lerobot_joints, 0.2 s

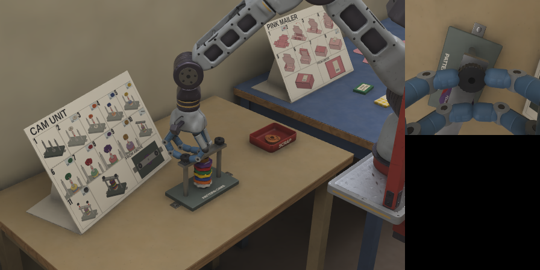R joints -46 37 97 0 46 24, 694 426 908, 0 1 -100, 93 37 0, 21, tips 19 -19 131, 18 19 131, -18 6 126, -18 -6 126. Torso joints 394. Base. Camera -290 1374 1746, 61 -62 -49, -71 -70 1
{"j1.pos": -46.3, "j2.pos": 36.8, "j3.pos": 96.7, "j4.pos": 0.4, "j5.pos": 46.0, "j6.pos": 24.2, "grip.pos": 17, "thumb_x.pos": 18.9, "thumb_y.pos": -18.8, "thumb_z.pos": 130.9, "index_x.pos": 18.4, "index_y.pos": 18.6, "index_z.pos": 130.8, "middle_x.pos": -18.4, "middle_y.pos": 6.4, "middle_z.pos": 125.8, "ring_x.pos": -18.4, "ring_y.pos": -6.5, "ring_z.pos": 126.0, "t1.pos": 393.9, "forward.pos": 0.0, "left.pos": 0.0, "turn_left.pos": 0.0}

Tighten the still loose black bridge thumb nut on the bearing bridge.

{"j1.pos": -47.0, "j2.pos": 36.3, "j3.pos": 97.9, "j4.pos": 0.2, "j5.pos": 45.9, "j6.pos": 56.5, "grip.pos": 5, "thumb_x.pos": 18.6, "thumb_y.pos": -8.2, "thumb_z.pos": 125.7, "index_x.pos": 18.4, "index_y.pos": 1.2, "index_z.pos": 121.7, "middle_x.pos": -18.4, "middle_y.pos": 1.6, "middle_z.pos": 123.2, "ring_x.pos": -18.4, "ring_y.pos": -1.6, "ring_z.pos": 123.3, "t1.pos": 393.9, "forward.pos": 0.0, "left.pos": 0.0, "turn_left.pos": 0.0}
